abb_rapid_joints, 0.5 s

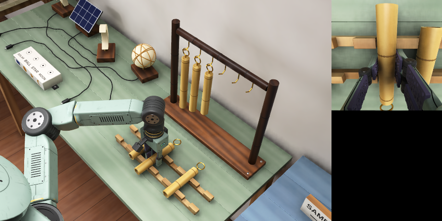R joints -51 105 75 108 72 100 132, 675 -41 28, 0 0 -100, 22 98 0, 27. Torso joints 425. Camera 35 -533 1141, 56 39 -73, 58 -82 0
MoveAbsJ [-51.2,104.5,74.8,107.8,71.5,99.5,132.4], vmax, fine, tool0;
g_MoveTo 26.7;
Set_torso [424.8];

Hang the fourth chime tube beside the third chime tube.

MoveAbsJ [-51.2,106.2,72.5,106.3,69.8,101.1,132.9], vmax, fine, tool0;
g_MoveTo 20.1;
